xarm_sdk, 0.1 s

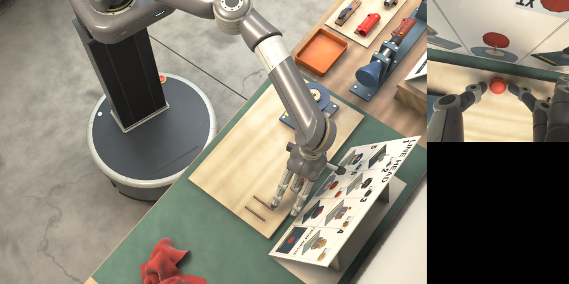R 775 189 39, -1 0 -100, 43 -90 0, 43, tips 0 -35 176, 30 121 160, 0 32 177, -30 122 160. Camera 1171 -296 1477, -40 20 -89, 55 84 -5
arm.set_servo_cartesian([774.9, 188.9, 38.6, -179.7, 0.2, 25.4])
arm.set_gripper_position(242)
arm.move_thumb(0.0, -34.6, 175.7)
arm.move_index(30.3, 121.5, 159.9)
arm.move_middle(0.0, 32.1, 177.4)
arm.move_ring(-30.3, 121.6, 159.8)

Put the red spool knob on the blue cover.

arm.set_servo_cartesian([775.0, 189.1, 36.4, -179.7, 0.1, 25.3])
arm.set_gripper_position(195)
arm.move_thumb(0.0, -29.6, 174.7)
arm.move_index(30.3, 121.4, 158.9)
arm.move_middle(0.0, 25.1, 176.4)
arm.move_ring(-30.3, 121.6, 158.8)
